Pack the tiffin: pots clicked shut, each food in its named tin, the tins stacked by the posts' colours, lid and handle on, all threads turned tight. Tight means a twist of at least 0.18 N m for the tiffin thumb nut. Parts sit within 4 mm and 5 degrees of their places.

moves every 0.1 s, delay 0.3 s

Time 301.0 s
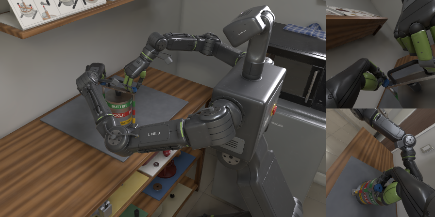C534 R480678553489598513423500436023t515529624i524566625m506566625r490540562l479539556e565646604 L445676566502582558496558419000t515453622i525450626m506449626r490459562l479460556e477672457

Rt500498500i500501500r500500502l500500502
R501499500500496500500t500498500
R501500500500479500500t500498500r500500502l500500502
R502500501501462499500
R501499502501453500500e481513486
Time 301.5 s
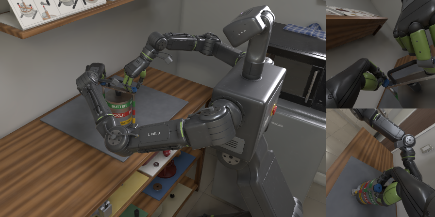C534 R480678553488598513425500434028t515526624i524569625m506569625r490540564l479539558e565646604 L445676566502582558496558419000t515453622i525450626m506449626r490459562l479460556e477672457

R501499502500449500500e472514478
R501500501500446500500t500504500i500497500m500495500
R501501500500444500500
R500499500500453500500e467481467
